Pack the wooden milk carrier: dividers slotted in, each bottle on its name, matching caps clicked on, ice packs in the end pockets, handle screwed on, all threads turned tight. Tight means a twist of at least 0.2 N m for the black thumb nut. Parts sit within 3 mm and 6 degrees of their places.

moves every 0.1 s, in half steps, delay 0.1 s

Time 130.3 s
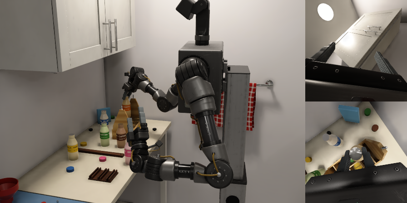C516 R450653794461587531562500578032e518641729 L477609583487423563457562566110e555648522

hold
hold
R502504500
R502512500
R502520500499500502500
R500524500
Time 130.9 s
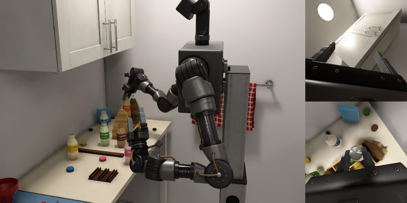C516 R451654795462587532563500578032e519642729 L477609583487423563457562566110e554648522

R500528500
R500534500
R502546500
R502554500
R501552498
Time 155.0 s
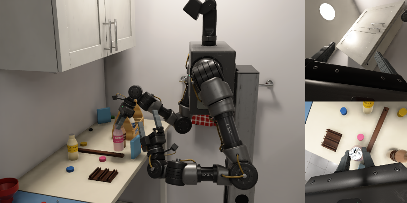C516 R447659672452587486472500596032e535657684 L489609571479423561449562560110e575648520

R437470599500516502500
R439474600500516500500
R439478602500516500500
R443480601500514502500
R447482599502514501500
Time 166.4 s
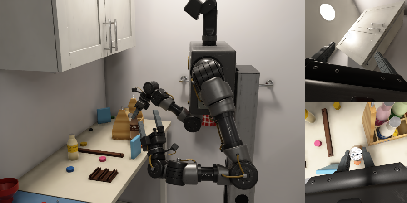C516 R470661725451586514528500596032e553660697 L490609571479423561449562560110e575648520

R559470595502520500500
R535472609502520500500
R517474617500522502500
R496480618500522500500
R484482619500522500500
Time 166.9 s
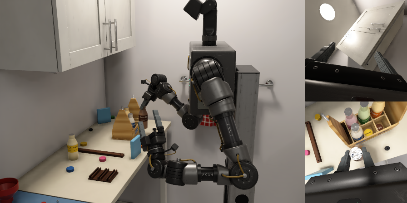C516 R480655747453586521542500591032e553659705 L490609571479423561449562560110e575648520

R472484617502520500500
R467486614502520500500
R462488609500518500500
R460490604500516500500
R463494587500514500500
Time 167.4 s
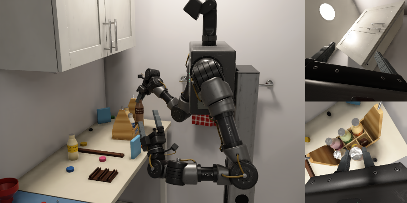C516 R472652777459586529557500582032e539653719 L490609572479423561449562560110e575648520

R471496568500510500500
R480500548500508500500
R488502527
R494502512
hold
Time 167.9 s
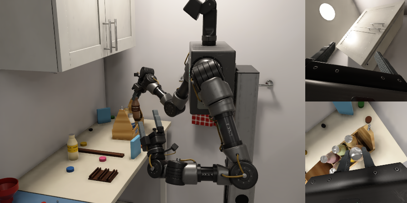C516 R466652791461587531563500578032e529647726 L490609572479423561449562560110e575648520

hold
hold
R500504500
R502512501
R502520500
R502524500
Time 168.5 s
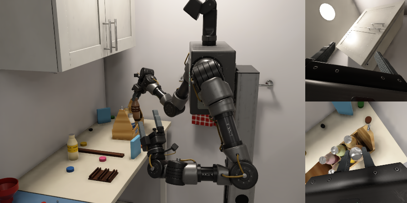C516 R466654791461587531563500578032e528647725 L490609572479423561449562560110e575648520

R500530498
R500534500
R500548498
R502554500
R501554498500500498500
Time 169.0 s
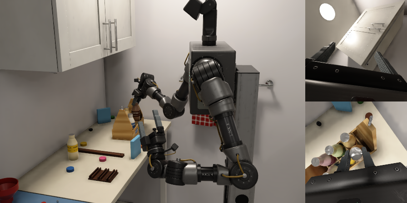C516 R466664791461587531563500578032e527649719 L490609572479423561449562560110e575648520

R501542498
R502526500
R500516498500500500515
R500504500
hold
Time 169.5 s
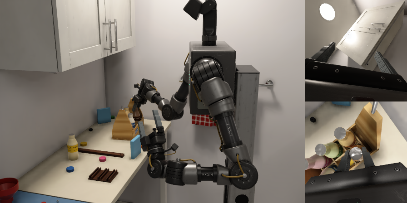C516 R466672791461587531563500578034e525650713 L490609572479423561449562560110e575648520

hold
hold
hold
hold
R502492500
R500482500
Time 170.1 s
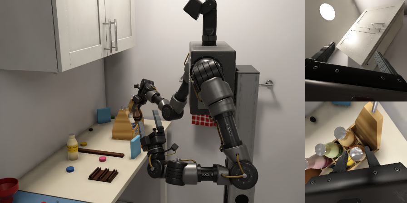C516 R466672791462587531563500578047e525650713 L490609571479423561449562560110e575648520

R498464500
R490450494
R462450478503496503500
R429458459503492505523
R407472444504488507500
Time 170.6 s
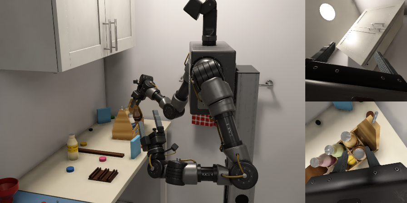C516 R464663790461586532562499578047e527649719 L490609572479423561449562560110e575648520

R404482442504488507500
R402492439506488509500
R406496440506488509500
R406502438504486509500
R407506437504486509500e458490452
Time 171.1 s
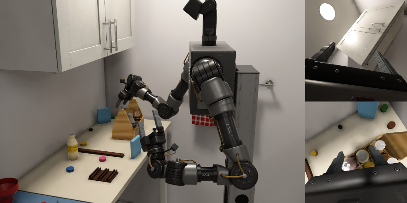C516 R441659775453582531554499584070e517647713 L490609571479423561449562560110e575648520

R412512438504488507500
R419516443504490507500
R431514450504492507500
R448512461503494505500
R466508475
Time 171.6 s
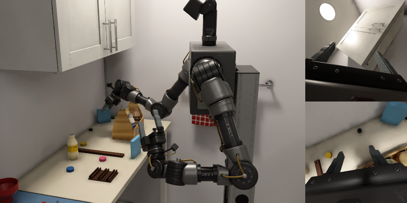C516 R421662762445579529546500589070e508644702 L490609571479423561449562560110e575648520

R478506485500498502500
hold
hold
R500500500
hold
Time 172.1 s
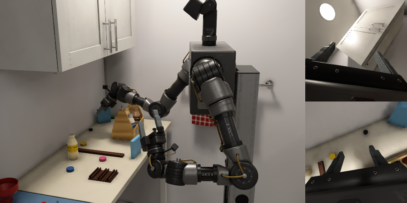C516 R414664757443577528544500590070e505642700 L490609571479423561449562560110e575648520

hold
B499500505
B496500518
R500498498 B492500538
R501496496500498500500 L503500497 B488499555
R503496493 L507500494 B487499564
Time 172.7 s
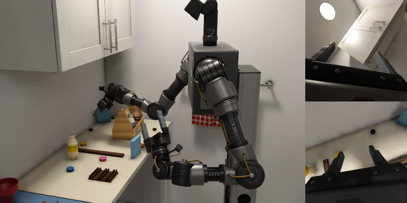C516 R407664747441577524538500592070e503642696 L495609567475424560445562557110e581648520

R501498494 L505500495 B487499563
B489499553
R499502504 B492500536
B496500516
R499502506 L495500505
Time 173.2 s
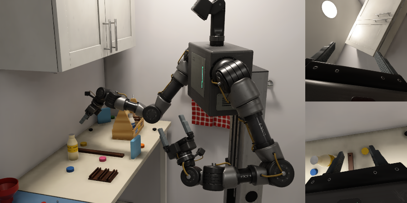C516 R394663715438577514521500598070e496642682 L512609553466423554436561547110e606648524

R499502506
R500500502
hold
hold
hold
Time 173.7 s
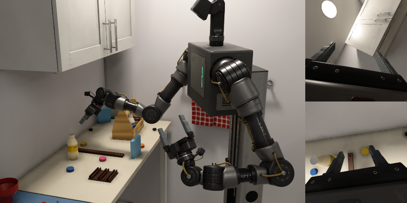C516 R394663715438577513521500598070e496642681 L512609553465423554436562546110e606648524

hold
hold
hold
R500500498
R497498488
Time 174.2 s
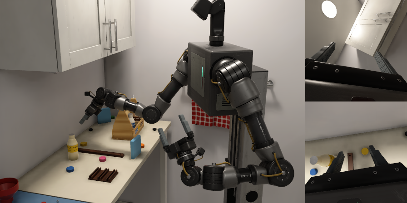C516 R394663716438577513521500598070e496642682 L512609554465423554436562546110e606648524

R492498473
R482496449500498502500
R473496426500496502500
R468494407501494504500e485484452
R466494399
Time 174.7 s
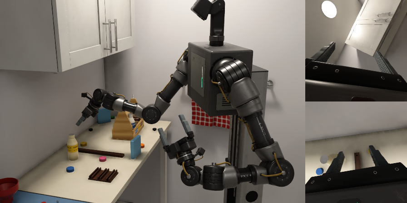C516 R390663704437576512519500598070e495641678 L512609554465423554436562546110e606648524

R469492400501496504500
R473492410501496504500
R482494422
R490498439500496502500
R497502460e503500487
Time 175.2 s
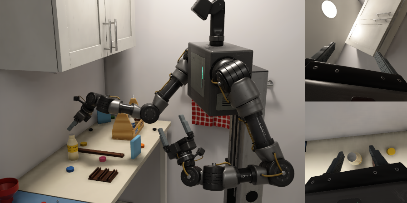C516 R383661682434575511516500599070e492637667 L512609554465423554436562546110e606648524

R501506477
R503506493
hold
hold
R500500500
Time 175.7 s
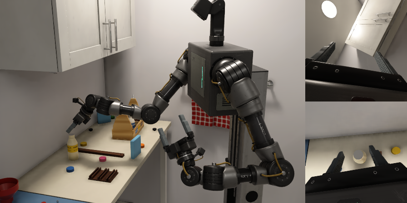C516 R383662678434574510515500599070e492637665 L512609554465423554436562546110e606648524

hold
R498508500
R497522503498500500500
R499534502
R500540502
R500536500
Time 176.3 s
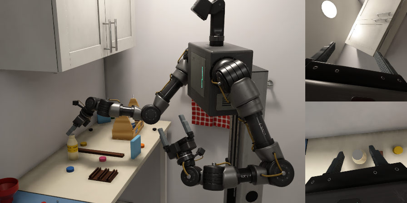C516 R383667678434574510515501599070e493637664 L512609554465423554436562546110e606648524

R500532500
R500524500500500500460
R500516502500500500460
R500508500500500500460
R500504500500500500460
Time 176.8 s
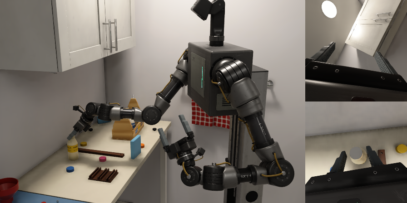C516 R383673678434574510515500599048e494638663 L512609554465423554436562546110e606648524

R500500500500500500460
hold
hold
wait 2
R500484500
R500466500e496498507
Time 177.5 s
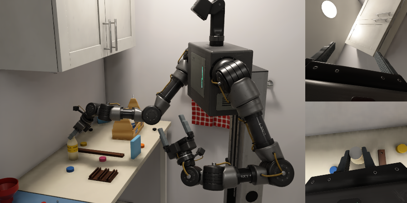C516 R383674678434574510515500599032e494638663 L512609554465423554436562546110e606648524

R500432498e488494511
R500408502e479488517
R500390510e471480525
R502398528500504502500e466478541
R502416563500506502500e471482554
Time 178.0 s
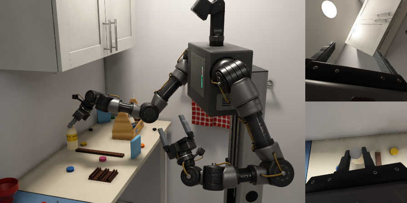C516 R383655679434575510515500599032e490636666 L512609553465423554436562546110e606648524

R508444595500510500500e479490562
R512458614500512500500e487496567
R520464614500512500500e493498567
R529466615500512500500e500502572
R536468611500514500500
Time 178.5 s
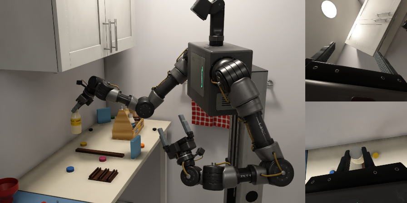C516 R386642703435575515524501597032e485633682 L511609554465423554436562546110e606648524

R545472607500514502500
R553472605500516502500
R562478601500516500500
R570480597500516500500
R577482593502514500500
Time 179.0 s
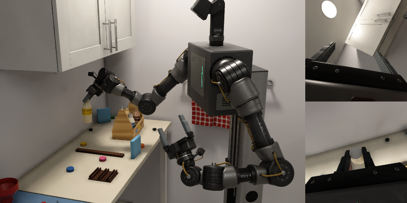C516 R397636727437574522535501594032e489634702 L512609554465423554436562546110e606648524

R581484586502514500500
R588488580500516500500
R594490577500516500500
R597492572500516500500e578504580
R599492572500516500500e583504573
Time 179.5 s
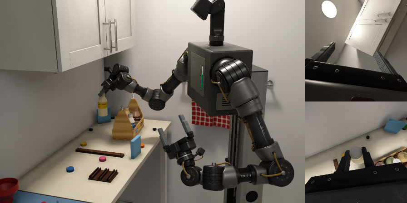C516 R420633750441574531547501588032e504635726 L512609554465423554436562546110e606648524

R602496567500514500500e588502568
R605496562502514500500
R606498560502514500500
R606500558500514500500
R607504555500512500500e588512515
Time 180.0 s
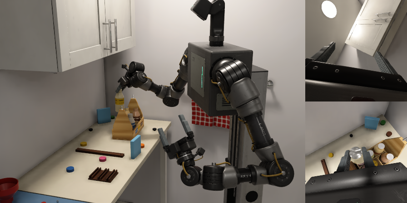C516 R445632766445574538557500582032e525635743 L512609554465423554436562546110e606648524

R602510550500512500500e580526492
R572544535e551546453
R535576519e510568409
R510588506e478572380
R500578500e463556383
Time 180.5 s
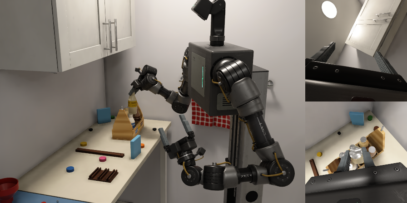C516 R463639775447574541562501579032e539644736 L512609554466423554436562546110e606648524

R500556498e465534412
R503536497500502500500e474518442
R504516499
hold
hold
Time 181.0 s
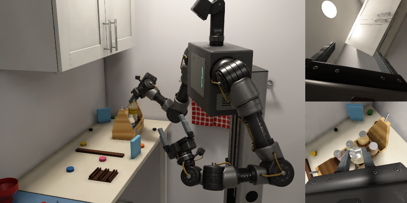C516 R463652775447574542563501578032e532653716 L512609554465423554436562546110e606648524

hold
R501506498
R502512500501500498500
R502518500
R500524500502500500500
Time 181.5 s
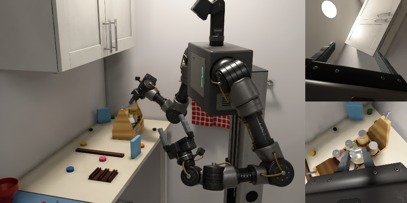C516 R463654775448575542563500578032e531653714 L512609554465423554436562546110e606648524

R500530500
R500536498
R500546500
R502556500
R499556496
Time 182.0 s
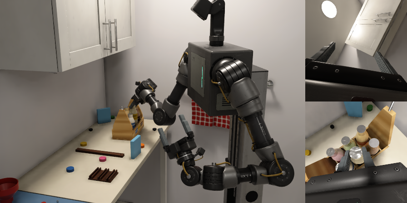C516 R463663776448574542562500578032e512651694 L512609554465423554436562546110e606648524

R499548494
R501530498
R502516500500500500515
R502506500
hold
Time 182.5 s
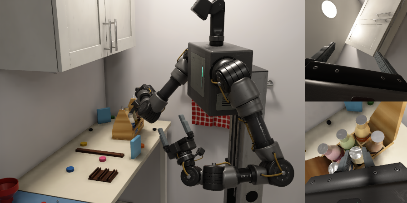C516 R463672775448574542562499578036e491639678 L512609554465423554436562546110e606648524

hold
hold
hold
hold
hold
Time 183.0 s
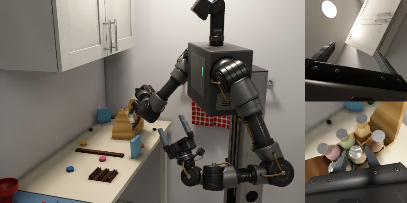C516 R463672775448574542562499578047e491638678 L512609554465423554436562546110e606648524

hold
R500490502
R502478501
R508462498500500498500
R511452493498498499500e639586597
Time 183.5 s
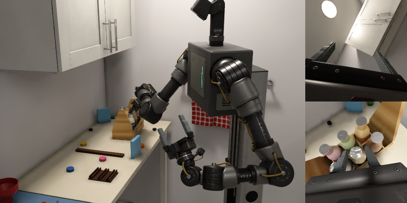C516 R463669775448574542563499578047e493640679 L512609554465423554436562546110e606648524

R515458478497494497525e696590637
R525482449492488492500e712564634
R533504422489482486500
R536516399486478483500
R531524384485474481500
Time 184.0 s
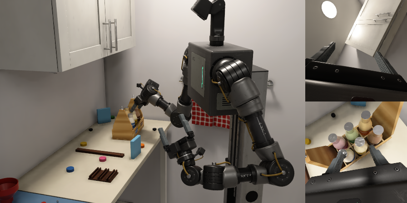C516 R469664764451580535556498583072e536656707 L512609554466423554436562546110e606648524

R525534377484472477500
R523542378484472473500
R520548382485472473500
R519554387487472472500
R516562390489472472500
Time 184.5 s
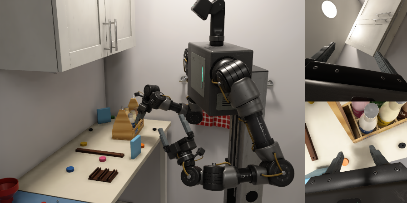C516 R475674735464592515536499593072e557655717 L512609554465423554436562546110e606648524

R512568401490472474500
R508570420491478478500
R507570443494482483500
R505556470497488488500
R503538487499492494500
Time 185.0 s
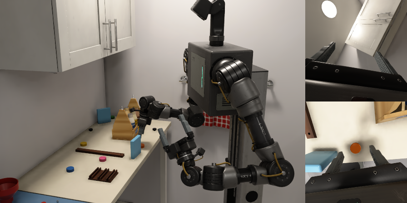C516 R478691715481598504517499599072e557657710 L512609553465423554436562546110e606648524

R501520498499496496500
hold
R500502500
hold
hold
R498512500499500502500
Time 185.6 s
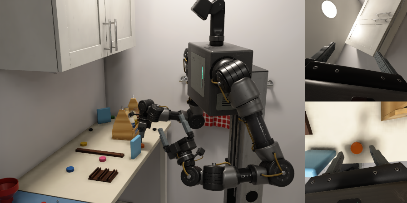C516 R478695714483599503515499599072e557658706 L512609554465423554436562546110e606648524

R498524500
R498534500
R500534500
R500532500
R500528500500500500460
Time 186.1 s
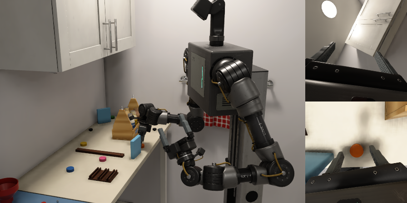C516 R478701714483598502515501599072e556660697 L512609553465423554436562546110e606648524

R500520500500500500460
R500512500502500500460
R500506500502500500460
R500502502500500500460
R500500502500500500461
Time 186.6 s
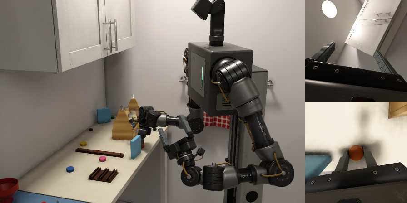C516 R477705714483598503515500599039e555660692 L512609553465423554436562546110e606648524

R500500500
hold
hold
hold
R500490500
R500478500500502502500
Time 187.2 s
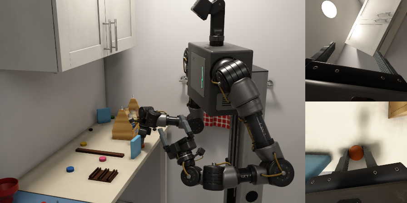C516 R478705714483598503515500599039e555660692 L512609554465423554436562546110e606648524

R499448504501502506500
R496420509502506510500
R494404526506510517500
R490404543510516524500
R483408561513520528500
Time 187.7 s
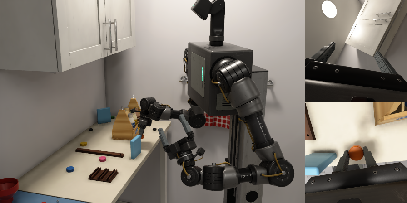C516 R477688718474596507520498598039e558657707 L512609554465423554436562546110e606648524

R480412574513524528500
R479420587512526526500
R476428594511528522500e485480553
R472436599508528517500e471480552
R471444603505530511500
